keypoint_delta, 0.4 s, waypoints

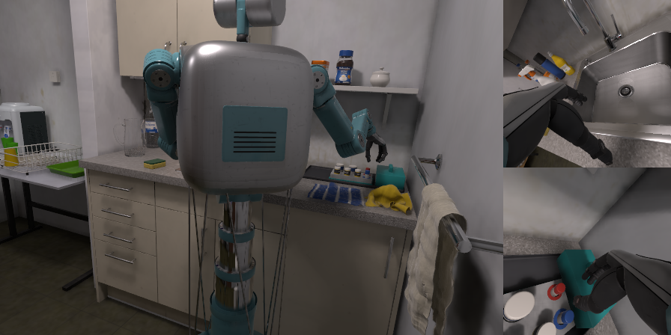R 598 295 1430, -1 100 0, 97 1 23, 34, tips 15 22 124, 21 71 125, 4 72 125. L -98 270 1378, 0 100 0, 26 0 -96, 96, tips 15 12 123, 21 -106 124, 4 -106 125. Base. Camera 706, 1 25 97, 100 -5 0

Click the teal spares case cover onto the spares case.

R566502490502501527501500474t499500500i500500500m500500500 L500500500
